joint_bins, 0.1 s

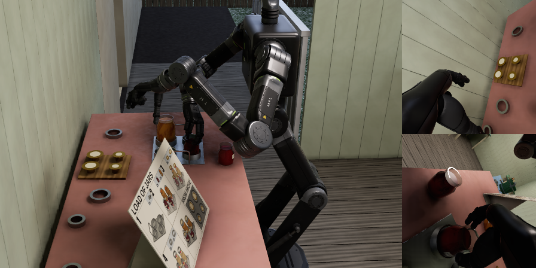R joints 41 28 -73 115 62 -56 -46, 284 61 81, 24 19 -95, -41 91 8, 57, tips 15 10 125, 24 82 125, 6 82 126, -10 42 58, -22 41 52. L joints 27 55 6 114 73 -84 -25, 453 359 330, 33 9 -94, -70 69 -18, 96, tips 15 12 123, 23 -106 124, 6 -106 125, -10 -40 66, -21 -39 60. Torso joints 392. Base. Camera 354 1930 1026, -5 -90 -44, -100 5 1

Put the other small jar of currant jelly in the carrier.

131 128 130 131 129 125 131 179 128 128 128 128 127 128 128 128 128 128 128 129 128 127 130 128 128 128 128 128 128 128 255 128 128 128 128 128 128 128 128 128 128 128 128 128 128 128 128 128 128 128
